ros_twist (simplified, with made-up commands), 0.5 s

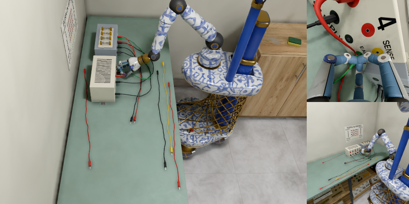R 637 127 46, 85 9 -52, 35 -83 43, 0, tips 0 -7 131, 6 1 130, -3 6 131. Base. Camera 437 1527 1397, -2 -65 -76, -100 -6 7

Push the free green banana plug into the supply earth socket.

twist: {linear: {x: -0.011, y: -0.002, z: 0.001}, angular: {x: 0.00, y: 0.00, z: 0.00}}
gripper: {position: 0.018}
thumb: {thumb_x: 0.000, thumb_y: -0.043, thumb_z: 0.016}
index: {index_x: 0.047, index_y: 0.030, index_z: 0.025}
middle: {middle_x: -0.050, middle_y: 0.029, middle_z: 0.025}
cmd_vel: {linear: {x: 0.000, y: 0.000}, angular: {z: 0.000}}
